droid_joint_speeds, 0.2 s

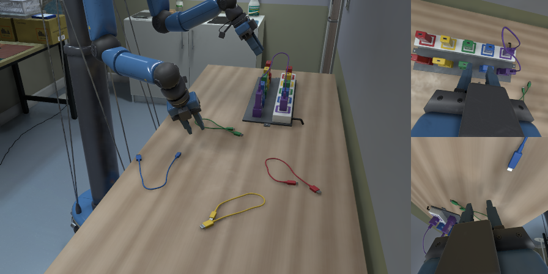R joints 32 -2 96 27 -91 42, 431 -312 920, 27 37 -89, -90 -23 -37, 33. L joints -16 6 110 -9 -80 14, 578 109 1071, 60 -1 -80, -2 -100 0, 34. Torso joints 835. Base. Camera 725 -1372 1478, -21 85 -48, 97 24 0

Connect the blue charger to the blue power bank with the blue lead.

[0.43, 0.33, -0.52, 0.21, -0.46, 0.05, 0.65, 0.00, 0.00, 0.00, 0.00, 0.00, 0.00, 0.64, 0.000, 0.000, 0.000, 0.00]
